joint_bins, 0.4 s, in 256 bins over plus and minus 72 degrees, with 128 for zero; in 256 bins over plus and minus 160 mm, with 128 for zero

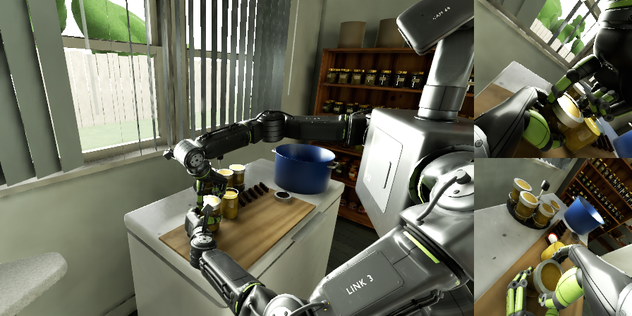R joints 87 9 -98 61 80 -116 161, 528 -137 110, -1 0 -100, -36 -93 0, 66, tips 16 6 124, 24 87 125, 7 87 125, -10 43 56, -22 42 51. L joints 41 11 -59 65 121 -24 -2, 529 -139 64, -25 -94 -21, -97 26 0, 60, tips 15 -9 124, 21 -84 125, 4 -85 125, -13 -85 122, -28 -81 109. Torso joints 463. Base. Camera 309 562 527, 18 -92 -34, -98 -20 4

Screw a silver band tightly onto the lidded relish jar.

132 128 121 128 134 132 128 171 129 116 128 129 133 128 128 134 129 128 128 128 128 128 128 129 128 126 128 131 129 126 121 128 128 128 128 128 128 128 128 128 128 128 128 128 127 128 128 128 128 128
